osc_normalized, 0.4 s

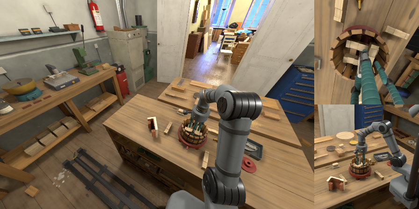R 532 196 135, 0 0 -100, -49 -87 0, 56. Base. Camera 15 210 761, 66 36 -66, 48 -88 0

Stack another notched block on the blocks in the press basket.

[0.016, -0.018, 0.533, -0.006, -0.013, 0.153, 0.13, 0.000, 0.000, 0.000]
